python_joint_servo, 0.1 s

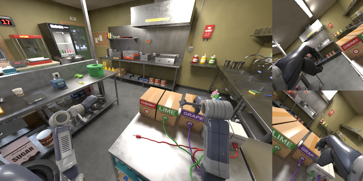R joints -7 50 -3 97 -13 -89 7, 628 -162 279, 38 -9 -92, 92 -8 39, 29, tips 15 25 124, 24 69 126, 6 69 126, -10 40 66, -21 39 59. L joints 57 28 -8 108 64 -72 -37, 505 409 258, 70 -11 -70, -70 10 -71, 29, tips 15 -25 125, 24 -69 126, 7 -69 125, -10 -40 66, -22 -39 59. Torso joints 641. Base. Camera 119 32 639, 82 29 -49, 33 -94 0
right.servo_j([-0.126, 0.880, -0.047, 1.687, -0.233, -1.547, 0.127])
right.gripper.move(0.029)
right.move_thumb(0.015, 0.025, 0.124)
right.move_index(0.024, 0.069, 0.126)
right.move_middle(0.006, 0.069, 0.126)
right.move_ring(-0.010, 0.040, 0.066)
right.move_little(-0.021, 0.039, 0.059)
left.servo_j([1.002, 0.486, -0.138, 1.881, 1.117, -1.264, -0.648])
left.gripper.move(0.029)
left.move_thumb(0.015, -0.025, 0.125)
left.move_index(0.024, -0.069, 0.126)
left.move_middle(0.007, -0.069, 0.125)
left.move_ring(-0.010, -0.040, 0.066)
left.move_little(-0.022, -0.039, 0.059)
torso.move(0.641)
base.move(0.000, 0.000, 0.000)

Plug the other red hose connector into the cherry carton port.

right.servo_j([-0.089, 0.837, -0.235, 1.655, -0.105, -1.514, 0.306])
right.move_index(0.024, 0.070, 0.126)
right.move_little(-0.021, 0.040, 0.059)
left.servo_j([1.002, 0.488, -0.138, 1.881, 1.116, -1.265, -0.645])
left.gripper.move(0.030)
left.move_thumb(0.014, -0.025, 0.125)
left.move_index(0.024, -0.070, 0.126)
torso.move(0.640)
